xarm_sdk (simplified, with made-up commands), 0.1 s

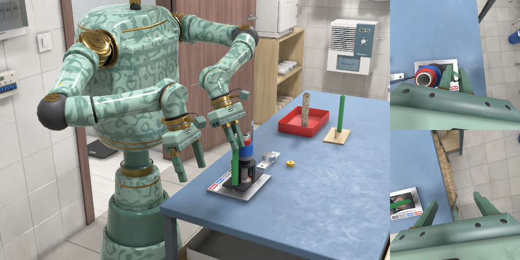R 454 -334 183, 29 1 -96, 0 -100 -1, 85. L 478 -106 174, 46 -14 -88, -28 -96 0, 17. Base. Camera 1056 -1315 753, -48 80 -37, 86 51 -2
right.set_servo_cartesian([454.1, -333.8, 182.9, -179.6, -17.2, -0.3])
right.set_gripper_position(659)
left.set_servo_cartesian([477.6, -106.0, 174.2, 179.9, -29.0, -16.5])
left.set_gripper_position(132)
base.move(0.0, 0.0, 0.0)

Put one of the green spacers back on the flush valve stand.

right.set_servo_cartesian([454.0, -333.8, 182.9, -179.6, -17.2, -0.3])
left.set_servo_cartesian([478.0, -105.3, 168.9, 179.9, -29.0, -16.5])
left.set_gripper_position(0)
base.move(0.1, 0.0, 0.0)
